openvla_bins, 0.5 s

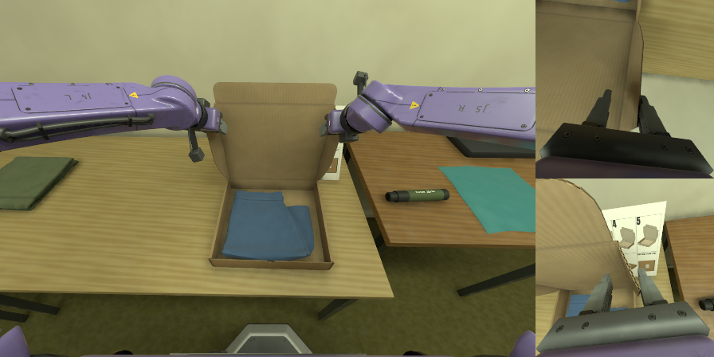R 184 -137 564, -6 -4 100, 100 -7 6, 46. L -153 -144 565, 9 -5 99, -99 -10 9, 46. Base. Head 0 48. Camera 642, 0 -67 -74

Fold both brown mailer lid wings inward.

128 128 128 128 128 128 228 128 128 128 128 128 128 228 128 128 128 128 128
